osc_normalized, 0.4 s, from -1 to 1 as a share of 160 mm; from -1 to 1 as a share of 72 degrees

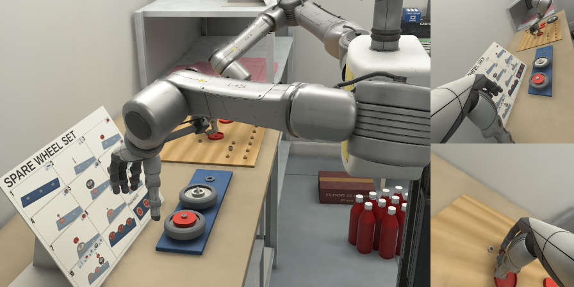R 569 -329 34, 3 1 -100, 97 -25 2, 6, tips 17 35 122, 18 66 123, 7 47 73, -11 45 65. L 501 443 231, 0 0 -100, -71 70 0, 104, tips 9 10 133, 25 -112 135, 6 -113 135, -11 -113 131. Base. Camera 186 1227 708, 20 -89 -41, -98 -20 -4

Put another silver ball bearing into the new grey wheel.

[-0.072, 0.394, 0.003, 0.015, 0.000, 0.026, 1.00, 0.000, 0.011, -0.001, 0.000, 0.000, 0.000, 0.000, 0.000, 0.000, 0.000, 0.000, 0.000, 0.000, 0.000, 0.000, 0.000, 0.000, 0.000, -1.00, 0.000, 0.000, 0.000, 0.000, 0.000, 0.000, 0.000, 0.000, 0.000, 0.000, 0.000, 0.000, 0.000, 0.000, 0.000]
